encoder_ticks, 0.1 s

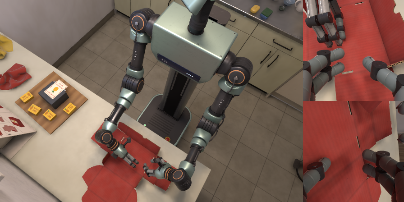R joints 26 -10 58 41 -82 -78, 549 36 51, 0 77 -64, 21 63 75, 46, tips 0 -43 148, 12 20 147, -12 20 147. L joints 21 5 82 47 -103 -8, 519 117 106, -5 -66 -75, -96 24 -15, 25, tips 0 22 145, 12 -21 147, -12 -21 147. Torso joints 782. Base. Camera 715 147 1244, -40 -17 -90, -53 84 8
2344,1930,2712,2516,1114,1156,46,0,-43,148,12,20,147,-12,20,147,2286,2101,2980,2580,880,1958,25,0,22,145,12,-21,147,-12,-21,147,782,0,0,2048

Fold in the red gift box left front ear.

2256,1943,2839,2531,1073,1174,54,0,-49,148,12,20,146,-12,20,146,2326,2087,2944,2533,868,1819,25,0,21,145,12,-20,147,-12,-20,147,782,0,0,2048
